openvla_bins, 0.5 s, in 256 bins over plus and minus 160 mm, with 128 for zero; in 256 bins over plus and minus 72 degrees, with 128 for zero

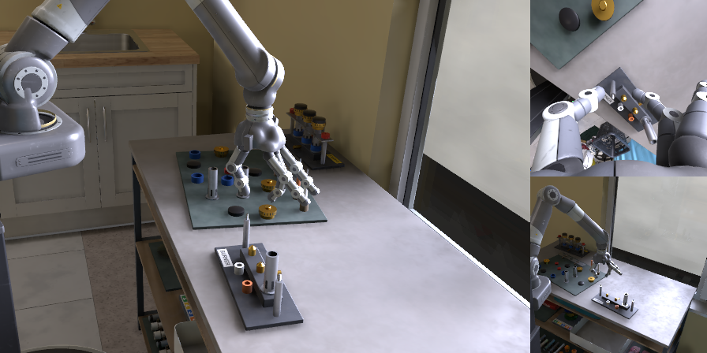R -15 32 1373, -1 92 40, 91 17 -37, 46, tips 0 -36 176, 30 124 157, 0 34 178, -30 125 157. Base. Camera 759, 6 -91 -42

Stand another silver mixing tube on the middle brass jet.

114 92 210 128 128 128 78 128 128 128 128 128 128 128 128 128 128 128 128 128 128 128
